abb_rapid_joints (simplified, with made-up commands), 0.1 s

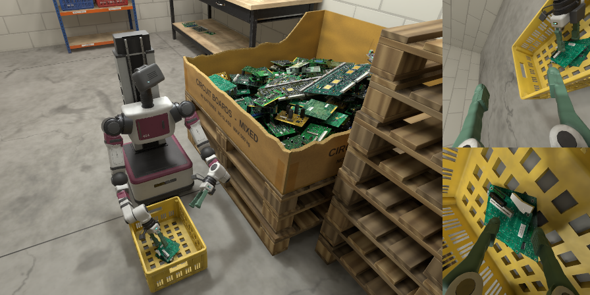R joints 24 9 54 -151 52 -129, 533 -140 55, 43 26 -87, -74 -45 -50, 56. L joints 36 14 66 -111 66 -113, 584 48 309, 43 -79 -44, -73 -2 -68, 100. Torso joints 109. Camera 1573 -298 1418, -72 36 -59, 44 90 0
T_ROB_R: MoveAbsJ [23.6,9.2,54.1,-151.0,52.2,-129.0], v10, fine, tool0;
T_ROB_R: g_MoveTo 56.1;
T_ROB_L: MoveAbsJ [35.6,13.6,66.5,-110.7,66.4,-112.7], v10, fine, tool0;
T_ROB_L: g_MoveTo 100.0;
Set_torso [109.2];

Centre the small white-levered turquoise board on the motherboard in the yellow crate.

T_ROB_R: MoveAbsJ [22.3,9.5,57.5,-151.3,54.2,-128.1], v150, fine, tool0;
